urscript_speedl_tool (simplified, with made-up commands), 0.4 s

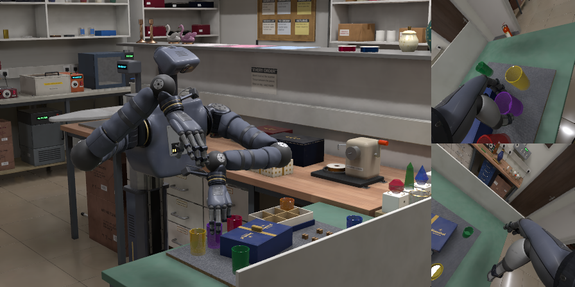R -72 381 1619, 0 100 0, 67 0 -74, 96, tips 15 -12 123, 21 106 124, 4 106 125, -13 107 122, -28 104 102. L -11 660 1812, 0 100 0, -8 0 100, 45, tips 15 -15 124, 24 -75 125, 6 -75 125, -10 -40 63, -21 -39 57. Base. Camera 737, 0 21 98, 100 1 0

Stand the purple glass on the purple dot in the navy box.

right: speedl(in_tool([0.000, 0.000, 0.000, 0.00, 0.00, 0.00]), a=5)
right: rq_move(0)
right: set_thumb([0.000, 0.000, 0.000])
right: set_index([0.000, 0.000, 0.000])
right: set_middle([0.000, 0.000, 0.000])
right: set_ring([0.000, 0.000, 0.000])
right: set_little([0.000, 0.000, 0.000])
left: speedl(in_tool([-0.020, 0.011, -0.110, 0.00, 0.00, 0.01]), a=5)
left: rq_move(175)
left: set_thumb([-0.001, -0.003, 0.000])
left: set_index([0.000, 0.000, 0.000])
left: set_middle([0.000, 0.000, 0.000])
left: set_ring([0.000, 0.000, -0.011])
left: set_little([-0.001, -0.001, -0.008])
set_base([0.000, 0.000, 0.000])
